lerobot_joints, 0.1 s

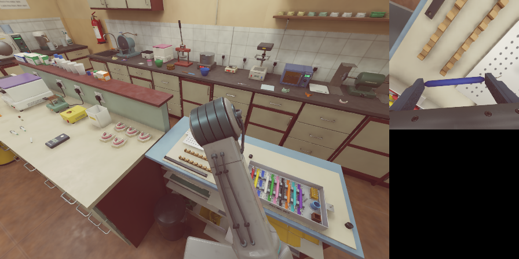R joints -43 42 -45 102 38 52 45, 563 98 103, 1 1 -100, 89 45 1, 103. Torso joints 554. Base. Camera 7 166 725, 75 14 -64, 18 -98 0
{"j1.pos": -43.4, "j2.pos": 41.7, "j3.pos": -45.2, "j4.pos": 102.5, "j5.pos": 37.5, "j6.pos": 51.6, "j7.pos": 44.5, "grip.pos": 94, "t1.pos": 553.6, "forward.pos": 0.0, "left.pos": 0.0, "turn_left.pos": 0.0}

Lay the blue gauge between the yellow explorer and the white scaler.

{"j1.pos": -40.9, "j2.pos": 39.3, "j3.pos": -49.0, "j4.pos": 110.2, "j5.pos": 39.4, "j6.pos": 48.9, "j7.pos": 49.6, "grip.pos": 86, "t1.pos": 553.6, "forward.pos": 0.0, "left.pos": 0.0, "turn_left.pos": 0.0}
